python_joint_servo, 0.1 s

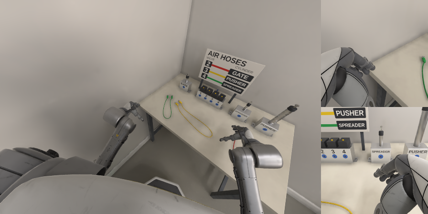R joints -7 17 -13 135 -2 -77 71, 505 -271 909, 37 44 -82, 76 -65 0, 104, tips 9 -10 133, 25 112 135, 6 113 135, -11 113 131. L joints -7 17 -12 135 -1 -78 71, 505 273 910, 37 -44 -82, -77 -64 0, 104, tips 9 10 133, 25 -112 135, 7 -113 135, -11 -113 131. Torso joints 777. Base. Head 16 50. Camera 127 21 1471, 62 18 -76, 28 -96 0
right.servo_j([-0.126, 0.293, -0.222, 2.354, -0.036, -1.352, 1.245])
right.gripper.move(0.104)
right.move_thumb(0.009, -0.010, 0.133)
right.move_index(0.025, 0.112, 0.135)
right.move_middle(0.006, 0.113, 0.135)
right.move_ring(-0.011, 0.113, 0.131)
left.servo_j([-0.126, 0.301, -0.213, 2.357, -0.020, -1.353, 1.241])
left.gripper.move(0.104)
left.move_thumb(0.009, 0.010, 0.133)
left.move_index(0.025, -0.112, 0.135)
left.move_middle(0.007, -0.113, 0.135)
left.move_ring(-0.011, -0.113, 0.131)
torso.move(0.777)
base.move(0.000, 0.000, 0.000)
head.move(0.285, 0.867)

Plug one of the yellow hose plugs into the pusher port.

right.servo_j([-0.127, 0.293, -0.222, 2.355, -0.036, -1.351, 1.245])
right.move_middle(0.007, 0.113, 0.135)
left.servo_j([-0.126, 0.301, -0.213, 2.357, -0.021, -1.353, 1.241])
base.move(0.003, -0.010, 0.104)
